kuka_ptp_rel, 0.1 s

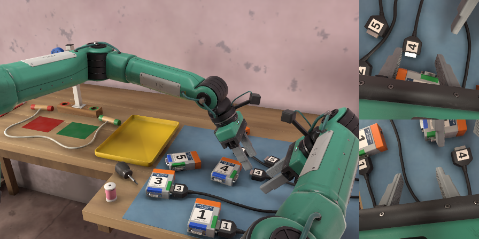R joints 80 7 -71 44 -73 98 -93, 706 1 73, -39 46 -80, 76 65 0, 57. L joints 87 37 -93 91 -99 52 12, 722 105 64, 39 -40 -83, -70 -71 1, 58. Torso joints 526. Camera 270 -464 544, 35 81 -46, 92 -40 0

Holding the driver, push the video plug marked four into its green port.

R: PTP_REL {A1 0.23, A2 -0.32, A3 -0.12, A4 -1.56, A5 -0.28, A6 -0.17, A7 -0.58}
L: PTP_REL {A1 -0.44, A2 -0.78, A3 0.33, A4 -1.76, A5 0.38, A6 -0.66, A7 -1.81}
